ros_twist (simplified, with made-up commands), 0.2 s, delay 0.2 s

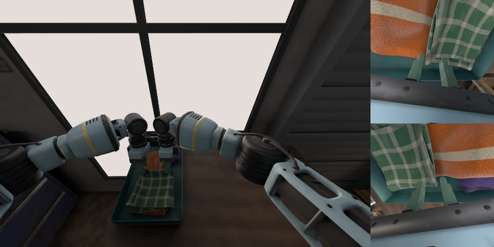R 499 75 70, -23 1 -97, 97 1 -23, 32. L 495 183 71, -23 0 -97, -97 0 23, 32. Base. Head 0 38. Camera 188 0 553, 79 0 -62, 0 -100 0

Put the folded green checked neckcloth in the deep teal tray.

right_twist: {linear: {x: -0.060, y: -0.169, z: 0.125}, angular: {x: 0.00, y: -0.22, z: 0.01}}
right_gripper: {position: 0.038}
left_twist: {linear: {x: -0.055, y: 0.088, z: 0.124}, angular: {x: 0.00, y: -0.21, z: 0.00}}
left_gripper: {position: 0.035}
cmd_vel: {linear: {x: 0.000, y: 0.000}, angular: {z: 0.00}}
head: {pan: 0.00, tilt: 0.00}
